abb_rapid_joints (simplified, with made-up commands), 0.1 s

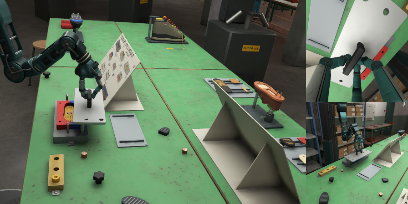R joints 47 10 123 11 -94 167, 354 -262 161, 0 -1 -100, -87 49 0, 8, tips 0 -25 152, 5 3 152, -5 3 150. Torso joints 805. Base. Camera -257 -1307 746, 62 65 -44, 75 -65 11
MoveAbsJ [46.7,9.8,123.0,10.8,-93.7,167.3], v10, fine, tool0;
g_MoveTo 8.0;
Set_thumb [0.0,-25.0,151.9];
Set_index [5.1,2.9,151.5];
Set_middle [-5.2,3.0,150.4];
Set_torso [805.2];
Set_base [0.0,0.0,0.0];

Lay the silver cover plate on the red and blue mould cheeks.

MoveAbsJ [46.2,4.2,132.2,11.8,-97.2,167.6], v400, fine, tool0;
g_MoveTo 30.3;
Set_thumb [0.0,6.1,134.5];
Set_index [-28.9,-17.0,117.6];
Set_middle [26.6,-15.7,119.0];
